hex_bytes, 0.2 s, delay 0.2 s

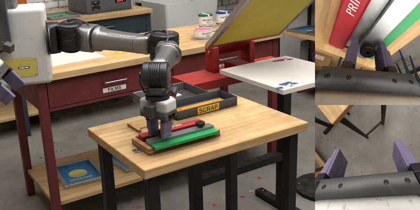R -435 410 1430, 63 77 5, -2 9 -100, 94. L -24 555 1422, 0 100 0, 79 0 -61, 35. Camera 608, -2 32 95, 100 6 0

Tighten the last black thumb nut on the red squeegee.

800800800800800800000800800800800800800D16
